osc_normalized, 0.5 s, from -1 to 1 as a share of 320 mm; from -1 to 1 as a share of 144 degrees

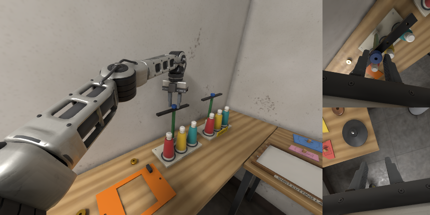R 446 -658 1011, 24 -10 -97, -41 -91 0, 38. L 601 317 1024, -1 0 -100, 17 -98 0, 32. Base. Head 35 25. Camera 115 53 1266, 74 52 -42, 57 -82 0

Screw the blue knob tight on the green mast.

[0.000, 0.000, 0.000, 0.000, 0.000, 0.000, 0.32, 0.001, 0.001, 0.001, 0.000, 0.000, -0.263, 0.64, 0.000, 0.000, 0.000, 0.000, 0.000]
